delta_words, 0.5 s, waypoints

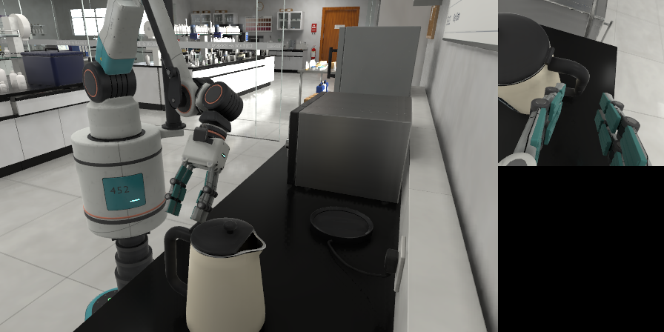R -130 345 641, -28 79 -55, -91 -4 40, 53. Camera 540, 0 36 93, 100 0 0

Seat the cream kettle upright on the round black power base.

R left 28 down 80 near 62 tipaway 1 close 1
